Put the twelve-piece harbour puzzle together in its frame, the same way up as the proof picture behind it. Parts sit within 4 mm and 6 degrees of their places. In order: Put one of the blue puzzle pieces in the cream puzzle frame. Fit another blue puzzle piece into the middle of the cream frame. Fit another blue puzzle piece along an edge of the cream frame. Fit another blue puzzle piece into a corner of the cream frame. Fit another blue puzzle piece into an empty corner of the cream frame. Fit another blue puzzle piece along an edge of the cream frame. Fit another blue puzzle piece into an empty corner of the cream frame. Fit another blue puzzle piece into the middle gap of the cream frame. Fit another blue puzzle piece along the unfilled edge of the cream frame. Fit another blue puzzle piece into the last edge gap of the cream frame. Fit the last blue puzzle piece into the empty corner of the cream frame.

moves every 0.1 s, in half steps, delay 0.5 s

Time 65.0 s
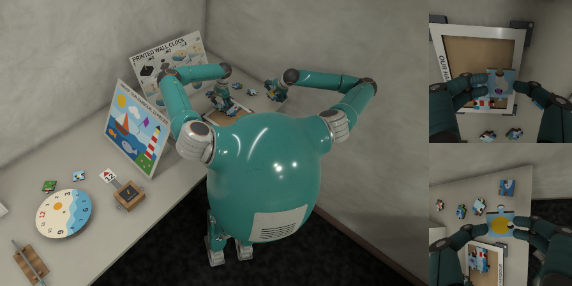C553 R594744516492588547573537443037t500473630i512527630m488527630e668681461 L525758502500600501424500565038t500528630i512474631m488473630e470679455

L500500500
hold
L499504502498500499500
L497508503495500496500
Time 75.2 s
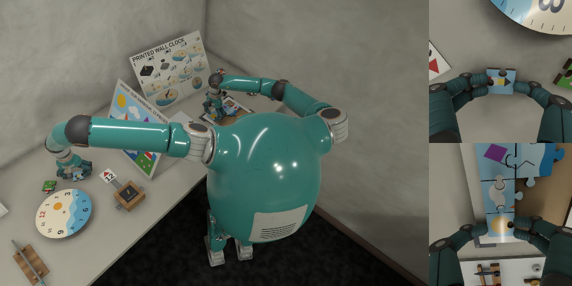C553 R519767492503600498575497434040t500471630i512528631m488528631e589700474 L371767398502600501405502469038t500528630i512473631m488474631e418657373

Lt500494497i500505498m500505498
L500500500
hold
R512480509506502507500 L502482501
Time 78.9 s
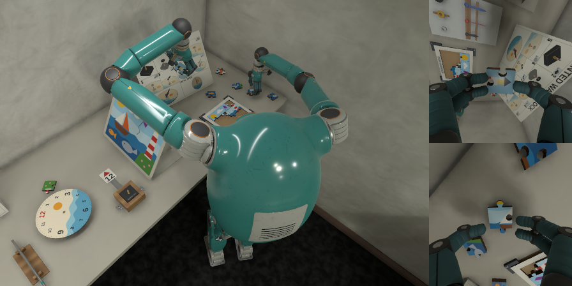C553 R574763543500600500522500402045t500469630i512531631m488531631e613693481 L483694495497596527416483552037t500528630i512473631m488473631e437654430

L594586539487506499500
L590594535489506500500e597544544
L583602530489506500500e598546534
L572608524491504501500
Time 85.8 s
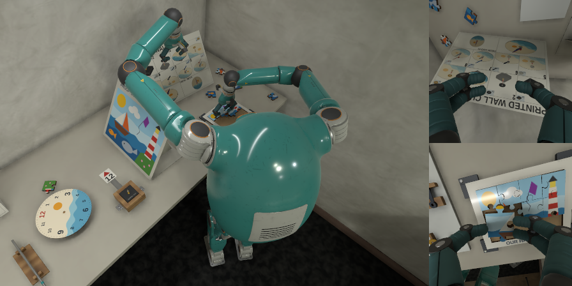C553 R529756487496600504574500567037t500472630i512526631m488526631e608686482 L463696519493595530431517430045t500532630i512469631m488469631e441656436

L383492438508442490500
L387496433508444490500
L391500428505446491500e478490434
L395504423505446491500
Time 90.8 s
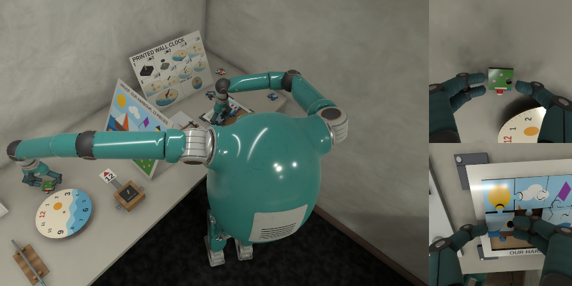C553 R527766484504600501566497575037t500472630i512526631m488526631e598691480 L345763386500600500600500507045t500532630i512469631m488469631e416681377

Rt500501500i500499500m500499500 L500502500t500497499i500501499m500501499
R500498500t500499500i500501500m500501500 Lt500496499i500501499m500502499
R501496498t500498500i500503500m500503500 L500502500t500496499i500502499
R500494500t500496500i500504500m500504500 L500498500
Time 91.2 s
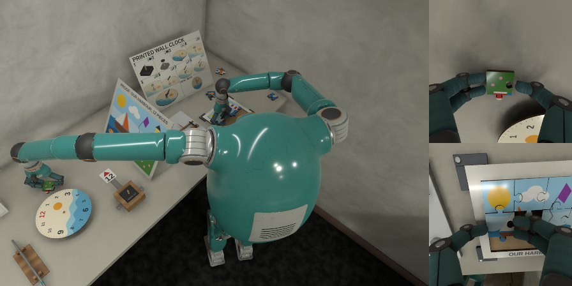C553 R527767484504600501565497576037t500472630i512526631m488526631e598691479 L345767385498600499600502507042t500531630i512471631m488472631e416682376

R500486500 L500488500
R504478501501498503500i500502500 L500472500t500496498i500503499m500503499e500474483
R522466510513496511500 L501448503501500503500i500504499m500504499
R539460515523492518500 L502432505
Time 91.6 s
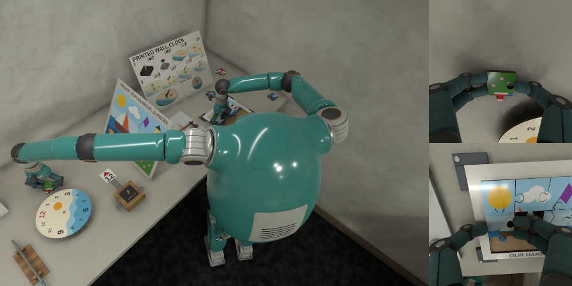C553 R527767484504600501565497576037t500472630i512526631m488526631e598691479 L345767386498600500600502507038t500529629i512473630m488473631e416682376

R532472510517494513500 L502450505t500494498i500505499
R511492504
R499500502
hold
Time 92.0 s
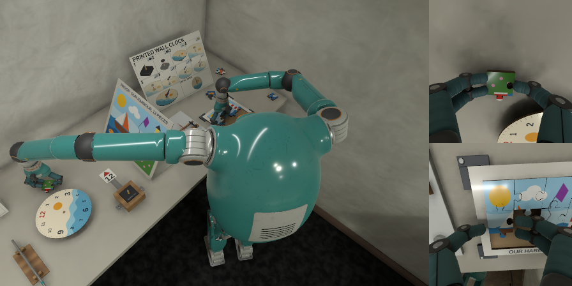C553 R527764485504600501565497576045t500468630i512530631m488530631e599690480 L345764386498600499600502507038t500528630i512473630m488473631e416680374

hold
hold
hold
R500500500 L500500500
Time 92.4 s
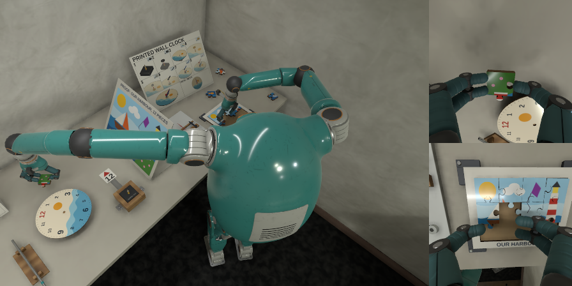C553 R533759487495599512563494578045t500468630i512530631m488530631e610686482 L346755386497600500600503507037t500528630i512473631m488473631e416671372

hold
R502500501 L501498498
hold
hold
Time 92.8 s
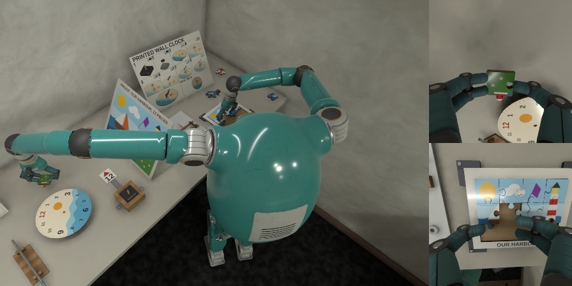C553 R533759487495599512563494578045t500468630i512530631m488530631e610686482 L346755386497600500600503507037t500528630i512473631m488473631e416671372

R540482518515492506500 L507446520500504504500
R582462538528484511500 L515394540501508509500
R608454548528482506500 L526370555501512513500
R614462550522480498500 L534384567501514513500
R608464554518480492500 L535396576502516516500
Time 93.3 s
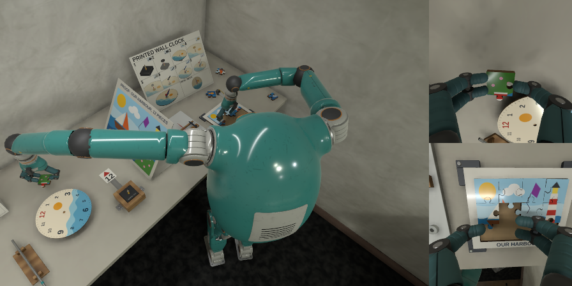C553 R533759487495599512563494578045t500468630i512530631m488530631e610686482 L346755386497600500600503507037t500528630i512473631m488473631e416670371

R608466554516482487500 L539404583504520519500
R610470555513482483500 L547410589505522519500
R611476556511482483500 L554416594505522519500
R610480555513482483500 L559424598506524517500
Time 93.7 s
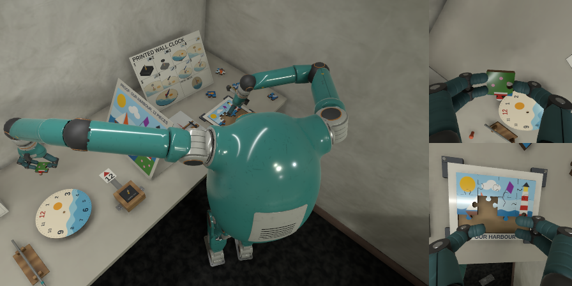C553 R551751496488596527554483582045t500468630i512530631m488530631e633677480 L350733396490599501599510500037t500528630i512473631m488473631e421649367

R608486552514482486500 L563432597508526518500
R599490549515484489500 L570438598508526518500
R585494541516486491500 L577442596509526516500
R563498531513490494500e536486469 L579448595508528514500
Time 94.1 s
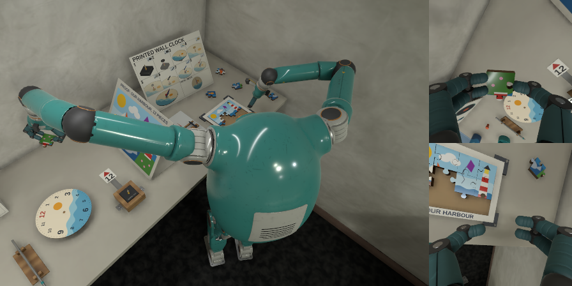C553 R571745506492593535541471586045t500468630i512530631m488530631e648671475 L357715412478597505597522488037t500528630i512473631m488473631e426638364

R540500520508494497500 L584454594508530514500
R517500511 L588462594508532514500e481526516
L592464589508532512500e468546526
R500500500500498500500 L588472579507530509500e457574535
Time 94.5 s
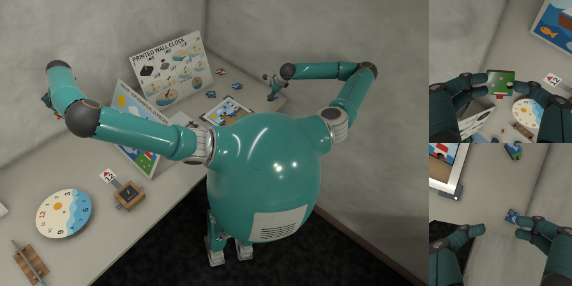C553 R595742518496590543526459587045t500468630i512530631m488530631e663666465 L371700433466593515589537472037t500528630i512473631m488473631e430632363

L579478567506526507500
L583480568506526507500e454618574
Re501498498 L597480572506530507500e472602594
L611482575504534506500e491574602
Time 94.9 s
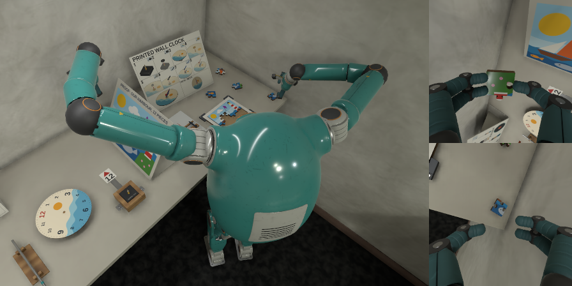C553 R605741523496587549520453586045t500468630i512530631m488530631e669664461 L391688457461587530574549454037t500528630i512473631m488473631e426637367

L616492571500536504500e505550603
L618496567499536504500
L620500561499536504500
L622508556497536503500
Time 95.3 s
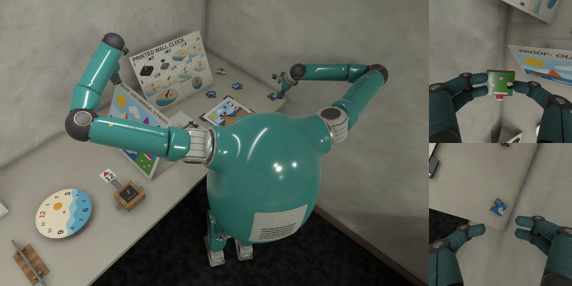C553 R604741523495587549519453586045t500468630i512530631m488530631e669664460 L410683473463583541560555442037t500528630i512473631m488473631e417660382

L624512552493536502500
L624518546491538501500
L626522540491538501500
L626528536489536500500e548494570
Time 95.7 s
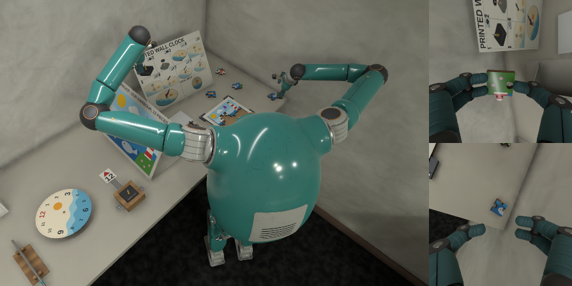C553 R605741523495587549519453586045t500468630i512530631m488530631e669664460 L436681488473582550541557429037t500528630i512473631m488473631e420669404

L625532531487536501500e551488567
L625538525484536502500e561500571
L626548518482536502500
L625548516482536502500
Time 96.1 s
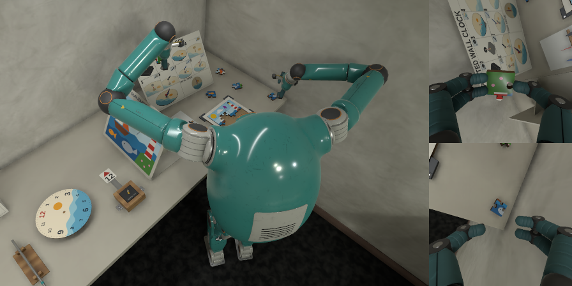C553 R605741523496587549519453586045t500468630i512530631m488530631e669664461 L463685499486585551518553417037t500528630i512473631m488473631e429673424

L622554511481536504500
L620562506481534505500
L615568501481532505500
L612574498479532505500
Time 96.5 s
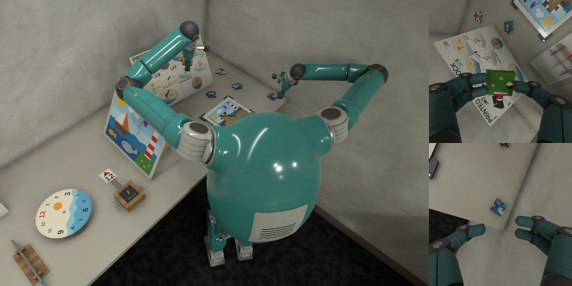C553 R605742523496587549519453586045t500468630i512530631m488530631e669664461 L488691505496589545497545411037t500528630i512473631m488473631e439672435

L607582494478532507500
L600590491480528507500
L593598491483526506500
L583606489483524506500
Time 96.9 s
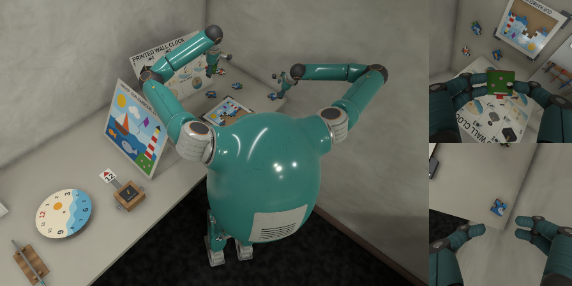C553 R605741523495587549519453586045t500468630i512530631m488530631e669664461 L515704507504595531472531409037t500528630i512473631m488473631e456676449

L573614489484520507500
L557614490490516505500
L540606492492512503500
L523586496495506502500
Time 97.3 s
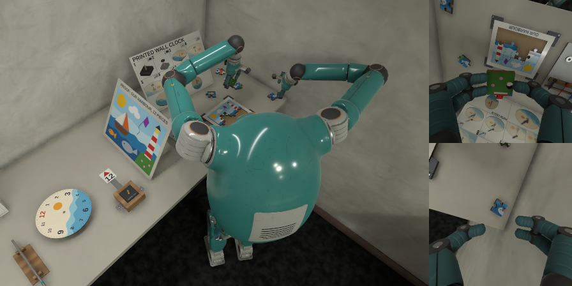C553 R605741523496587549519453586045t500468630i512530631m488530631e669664461 L538721506504599515450515415037t500528630i512473631m488473631e476682457

L511562498
L504542500500502500500
L502528501
L500516500
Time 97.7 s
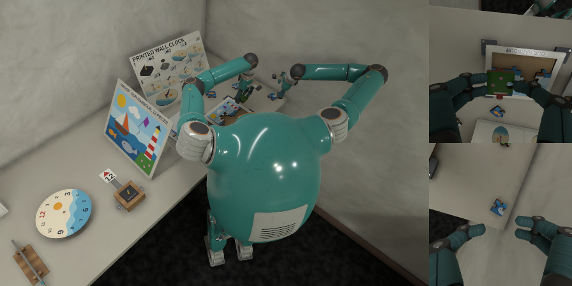C553 R605741523495587549519453586045t500468630i512530631m488530631e669664461 L555749503501600502436502423037t500528630i512473631m488473631e497694457

hold
hold
L500500500
hold
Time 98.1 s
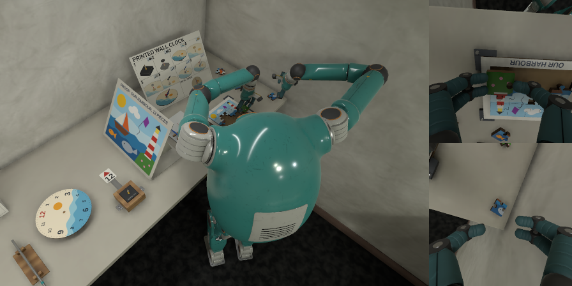C553 R605741523495587549519453586045t500468630i512530631m488530631e669664460 L558761503500600499434499425037t500528630i512473631m488473631e501699456

hold
hold
R498500499
hold
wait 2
